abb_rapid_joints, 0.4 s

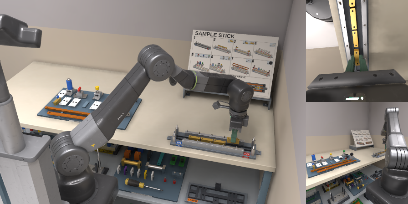R joints 51 56 52 0 71 -140, 427 -550 59, 0 0 -100, 100 -1 0, 13. Torso joints 466. Base. Camera -699 -518 933, 81 23 -54, 26 -96 -1
MoveAbsJ [50.6,56.4,52.1,-0.2,71.4,-140.2], vmax, fine, tool0;
g_MoveTo 13.1;
Set_torso [465.7];
Set_base [0.0,0.0,0.0];

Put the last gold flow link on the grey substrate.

MoveAbsJ [50.6,57.6,52.9,-0.2,69.5,-140.2], vmax, fine, tool0;
g_MoveTo 0.1;
